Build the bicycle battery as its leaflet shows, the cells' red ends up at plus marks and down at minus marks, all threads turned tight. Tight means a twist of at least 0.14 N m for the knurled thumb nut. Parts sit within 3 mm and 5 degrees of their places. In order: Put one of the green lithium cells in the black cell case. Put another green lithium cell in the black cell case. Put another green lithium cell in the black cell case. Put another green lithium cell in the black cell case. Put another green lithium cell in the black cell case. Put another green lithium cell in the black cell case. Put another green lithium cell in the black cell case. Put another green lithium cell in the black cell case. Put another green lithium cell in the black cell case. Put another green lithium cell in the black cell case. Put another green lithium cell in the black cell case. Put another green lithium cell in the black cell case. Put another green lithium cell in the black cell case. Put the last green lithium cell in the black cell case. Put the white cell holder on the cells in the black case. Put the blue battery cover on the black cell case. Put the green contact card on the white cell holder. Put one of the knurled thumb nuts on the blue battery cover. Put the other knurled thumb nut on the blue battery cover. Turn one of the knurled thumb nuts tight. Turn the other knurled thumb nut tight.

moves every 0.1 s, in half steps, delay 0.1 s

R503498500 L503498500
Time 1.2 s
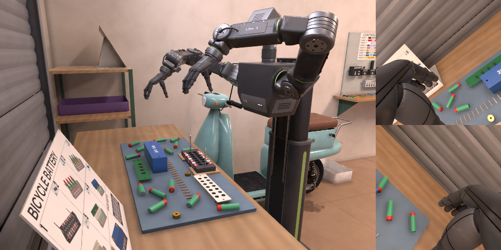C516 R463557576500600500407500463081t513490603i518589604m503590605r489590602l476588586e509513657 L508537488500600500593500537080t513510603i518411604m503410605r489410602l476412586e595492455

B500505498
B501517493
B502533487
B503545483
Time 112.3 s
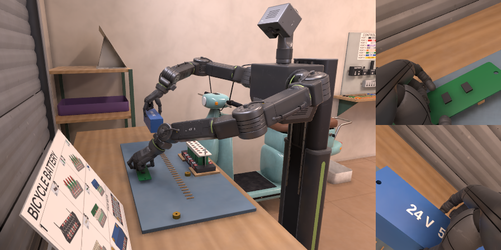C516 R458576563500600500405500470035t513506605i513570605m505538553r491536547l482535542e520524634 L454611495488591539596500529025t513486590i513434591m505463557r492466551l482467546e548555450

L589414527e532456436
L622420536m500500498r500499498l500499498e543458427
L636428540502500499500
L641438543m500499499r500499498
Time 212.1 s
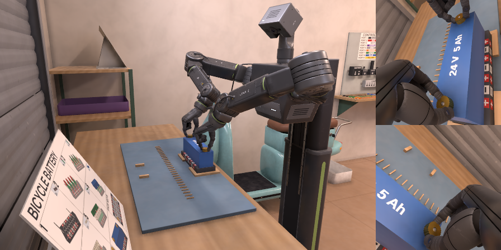C516 R502592533500600500404500471008t513525604i513553604m506538553r492536547l481535542e509518608 L515592489500600500584500445007t516474604i513446605m506462553r492464547l482465543e577518422

Rt500498500i500502500 Lt499501500i500498500
R503498503t500498500i500502500 Lt499501500i500498500
R503498503500492500500t500497500i500504500 L503500503499496498500t499502500i500497500
R503498500499458498500t500496500i500505500 L503500503499468498500t498507500i500493500m500501504r500502502l500501502
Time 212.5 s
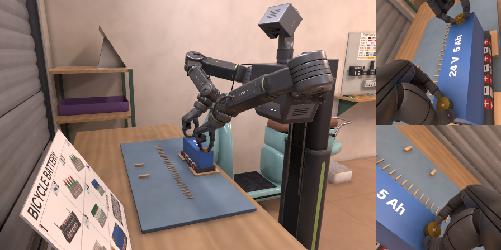C516 R502592533500600500404500471012t513522604i513556605m506538553r492536547l481535542e509518608 L515592490500600500584500445011t516477605i513444605m506462553r492464547l482465543e576518422

R503500500499416498500m500499503r500499503l500499503e524496566 L503500503499436498500t497507500i500492500m500502506r500502505l500501504
R503500503499388498500t500497501i500502501m500500505 L501498502498414501500t498504500i500492500m500501506l500502504
R503500503500378500500l501498504e529508575 L500498503500406503500t498501500i499493500m499500505l500500502
R503500503497384500500t500499500i500501501m500499504r500500502l501499503e521512553 L500500503500412503500i500497500r500500502l500500501
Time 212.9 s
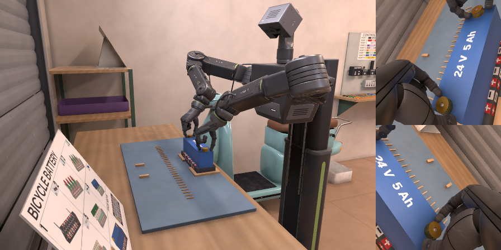C516 R502592533501600501429501430018t513518604i512560605m506538557r492535549l481534545e514517620 L516592490501600500598499479020t514483605i513436605m506464559r492466551l482467547e572522424

R501502502497394500500 L501500502500418503500i500502500m500500502l501500501e443496541
R499502498497402500500r500500502e502514512 L501500502498434501500i500505500r500500502l500500501e447478545
R497502497497404500500i501500500e492554509 L503498500498458501500m500500501l500500501
R502500499497404500500 Lr500500502l500500501
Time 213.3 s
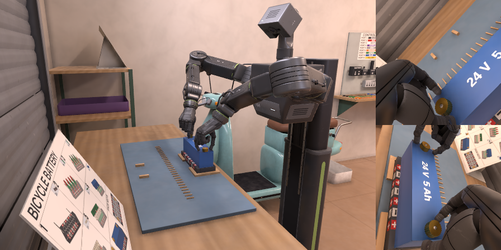C516 R502592533500600501485501401018t513518604i512560605m506536560r492535552l482534547e515520624 L515592490500600500597500525019t513483605i513437605m505464562r492466553l482467548e564520430

R504500499496426498500r500499501 Ll500500501
Ll500500501
R506500498499484498500 Ll501500501
hold
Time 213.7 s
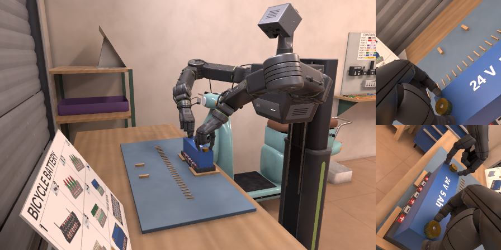C516 R502592533500600499524500403018t513518604i513560605m506536560r492534553l482534548e513528624 L515592490500600500596500529019t513483605i513438605m505464562r492467555l482467549e563520431

L503500500
Lt500498500
L502500499500504500500t500495500i500504500
L502500499500508500500t500495500
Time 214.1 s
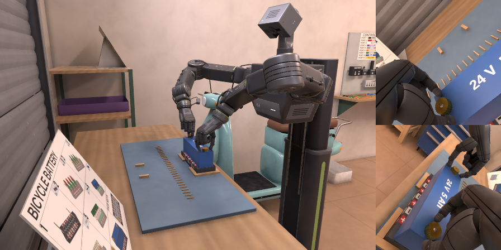C516 R502592533500600500525500403018t513518604i513560605m506536560r492534553l482534548e513528623 L515592490500600500596500529017t513481605i513439605m505464562r492466555l483467550e563520431

Lt500495500i500504500
L502500499500502500500t500496500i500504500
Lt500496500i500504500
L502500499500496500500t500496500i500504500
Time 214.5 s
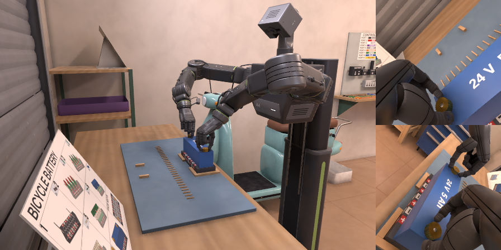C516 R502592533500600500525500403018t513518604i513560605m506536560r492534553l482534548e513528623 L515592490500600500597500526010t513476605i513444605m505464562r492466555l483467550e564520430

Ri499501500 Lt500501500i500504500
L502502499500496500500t500497499i500501500
L501506502t500491497i501506498m500500499r500500499
L503508500500496500500t501485496i502511497m500500497r500500498l500500498
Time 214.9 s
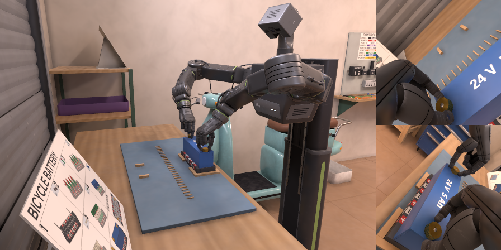C516 R502592533500600500525500403018t513518604i512561605m506536560r492534553l482534548e513528623 L515592490500600500596500528009t513476605i513445605m505464562r492466555l483467550e564520431

Lt501483495i502514496r500500497
Ri500499500 Lm500500497l500500498
Lm500500497r500500498l500500498
Ri501499500 Lt502485495r500500498
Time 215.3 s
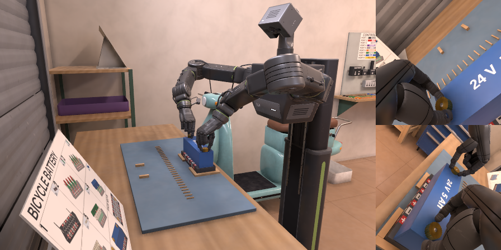C516 R502592533500600500525500403018t513518604i512561605m506536560r492534553l482534548e513528623 L515592490500600500596500529007t512475604i513446605m505463557r492467552l482467547e563520431

hold
R500498500t500501500i501498500m499500503r500500503l500499503 Lm500500497r500500498l500499498
R499498498500504500500t500504500i500495500 L502508499
R497498500501506502500 Lr500500498l500499498
R497498500501508502500t500504500i500496500 Lm500499498r500499498
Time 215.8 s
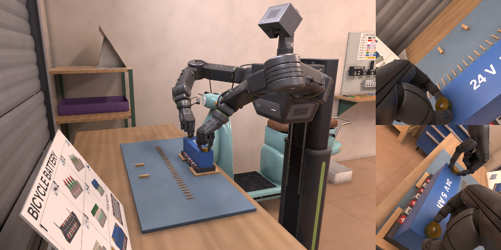C516 R502592533500600500524500403013t513521604i513557605m505536562r492534556l482533550e513528623 L515592490500600500596500529007t512475604i513446605m505463554r492467549l482466544e563520431

R500498500503508500500t500503500i500495500
R502500499502508499500t500503500i500499500
R502500499500508500500t500503501i499500500
R502500499500510500500t500503500 Lr499499499l500499499
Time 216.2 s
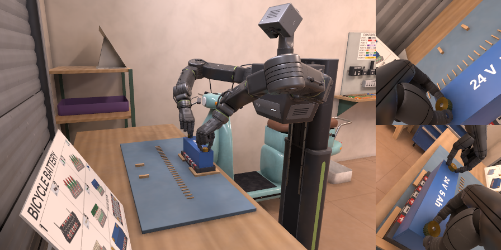C516 R502592533500600501519501402010t513524604i513556606m505536563r492534556l482533551e513527623 L515592490500600500596500529008t513475604i513446605m505462553r492466548l482466544e563520431

R500500500500510500500t500504500
R500500500500508500500t500504499i501495499
R500500500500508500500t501515495i503483495m500500498r500500498l500500498
R502500499500508500500t503525489i505473488m500500497l501500498
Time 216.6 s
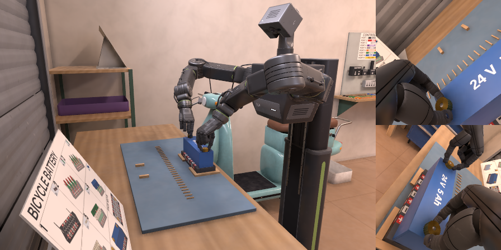C516 R502592533500600500513500401007t513526604i513555606m505536562r492534555l482533550e514526624 L515592490500600500596500529008t512475604i513446605m505462553r491465547l482465543e563520431

R502498499500510500500t503529486i505470485r500500497l501500498
R502498499500514500500m500500497l501500498
R502498499500520500500t505529486i505471486r500500498
R502498499500526500500m500500497r500500498l500500498
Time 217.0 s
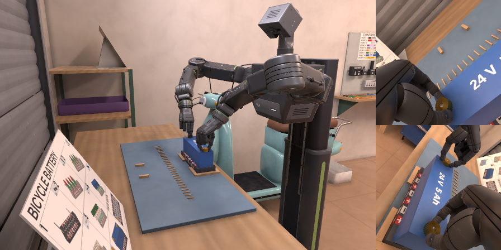C516 R502592533500600500505500400005t511527604i514554605m505536558r492534552l483533547e514525624 L515592490500600500596500529008t512475604i513446605m505462553r491465547l482465543e563520431

R502498499501528502500r500500498l500500498
R500498500501530502500m500500497r500500498
R500498500501528502500r500500498l500501498e502478493
R500498500500528500500
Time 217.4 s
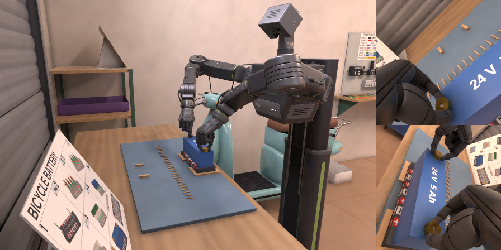C516 R502592533500600501488501401005t512527604i513554605m505536555r492534550l482533545e515522624 L515592490500600500596500529008t513475604i513446605m505462553r491465547l482465543e563520431

R502498499500528500500t506528486m500501498r500501498l500501498
R500498497500530500500
R502498499500530500500
R500498500498530501500
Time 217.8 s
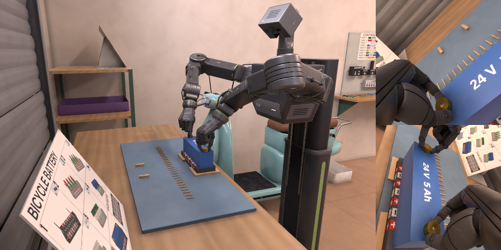C516 R502592533500600501471501404006t512527604i514553605m505537553r492535548l482534543e515520624 L515592490500600500596500529008t513475604i513446605m505462553r491465547l482465543e563520431

R500498500498528501500t507529486r499501499l500501499
R500498500500528500500
R502498499500528500500
R502498499500530500500
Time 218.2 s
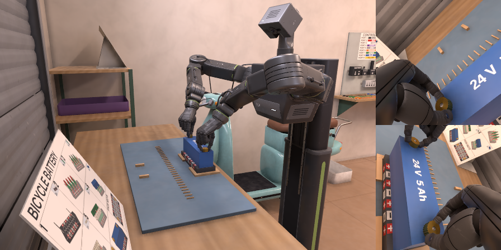C516 R502592533500600500455500411006t512527604i514553605m505537553r491536547l482535543e515522624 L515592490500600500596500529008t513475604i513446605m505462553r491465547l482465543e563520431

R502498499501530502500
R500498500501530502500
R500498500500528500500
R500498500500528500500e494500487
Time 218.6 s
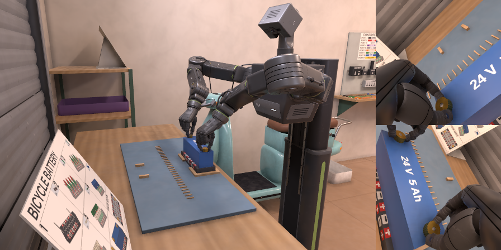C516 R502592533500600500440500420006t511527604i514553605m505537553r491536547l482535542e514524623 L515592490500600500596500529007t513475604i513446605m505462553r491465547l482465543e563520431

R500498500500528500500
R500498500500530500500
R500498500500530500500t509529486i504472487
R500498500500524500500
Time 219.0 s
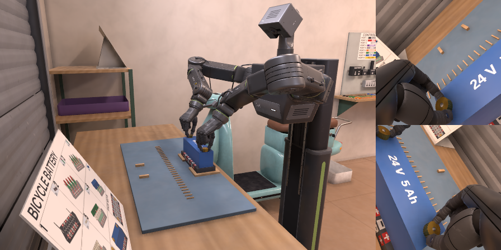C516 R502592533500600500427500431006t510527604i514553605m505537553r491536547l482535542e512524621 L515592490500600500596500529007t513475604i513446605m505462553r491465547l482465543e563520431

R500498500501518502500
R500498500501512502500t511530486
R500498500500512500500
R500500500500510500500
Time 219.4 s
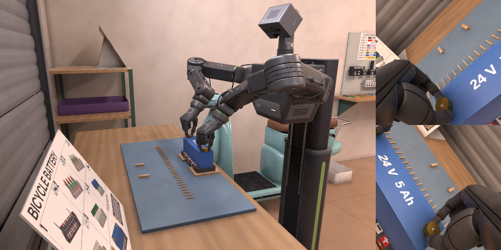C516 R502592533500600500421500438006t511526604i515553605m505537553r491536547l482535542e512525619 L515592490500600500596500529007t513475604i513447605m505462553r491465547l482465543e563520431

R500500500500510500500
R500498500500510500500 Lt503485496r500499500
R500498500500510500500t512530485
R500498500500510500500
